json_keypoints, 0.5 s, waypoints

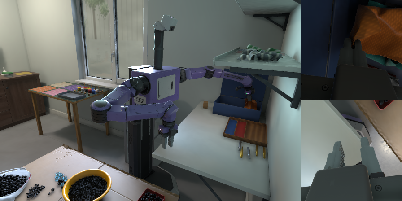R 343 -255 92, 1 0 -100, -32 -95 0, 30. L 475 806 131, 15 44 -89, 16 -90 -42, 3. Base. Camera 842 -967 651, -62 71 -33, 75 67 2
{"right": {"points": [341.7, -254.4, 211.9, 350.5, -231.0, 91.9, 334.7, -278.5, 91.9]}, "left": {"points": [456.8, 753.5, 236.9, 476.8, 795.6, 125.7, 473.0, 816.6, 135.5]}, "base": [0.0, 0.0, 0.000]}

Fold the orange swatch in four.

{"right": {"points": [341.8, -254.5, 211.8, 350.6, -231.1, 91.8, 334.8, -278.6, 91.8]}, "left": {"points": [468.3, 726.7, 218.5, 484.7, 756.5, 102.7, 480.5, 780.2, 111.0]}, "base": [-0.2, 0.0, 0.000]}
